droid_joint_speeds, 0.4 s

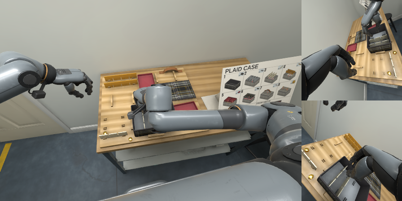R joints 31 50 -64 134 14 -80 70, 446 -51 164, 0 0 -100, 97 23 0, 17, tips 17 30 123, 25 64 125, 6 64 124, -13 40 67. L joints 44 78 -50 122 90 -47 -13, 525 168 230, 1 -3 -100, -48 88 -3, 12, tips 16 -32 124, 25 -61 124, 6 -61 125, -13 -40 66. Torso joints 739. Base. Head -13 55. Camera 120 -16 683, 56 -13 -82, -22 -98 0

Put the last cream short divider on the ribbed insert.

[0.13, -0.90, -0.44, -0.53, -0.45, -0.57, 0.56, 0.82, 0.000, 0.000, 0.000, 0.000, 0.000, 0.000, 0.000, 0.000, 0.000, 0.000, 0.000, 0.000, -0.12, 0.23, 0.07, -0.27, 0.14, 0.11, -0.03, 0.87, 0.000, 0.000, 0.000, 0.000, 0.000, 0.000, 0.000, 0.000, 0.000, 0.000, 0.000, 0.000, -0.002, 0.000, 0.000, 0.000, 0.00, 0.00]
